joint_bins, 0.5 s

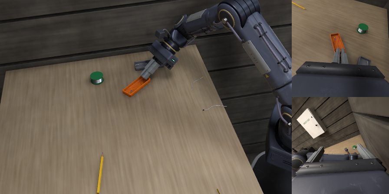R joints -7 -3 0 112 80 42 96, 466 -68 351, 58 81 -7, 73 -55 -41, 110. L joints -27 56 -10 79 109 -70 121, 615 186 32, 37 71 -60, 89 -46 0, 4. Torso joints 381. Camera 3 1052 903, 43 -60 -68, -84 -54 -5

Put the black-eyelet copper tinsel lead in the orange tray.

128 128 128 128 128 128 128 255 129 129 128 129 127 130 129 32 128
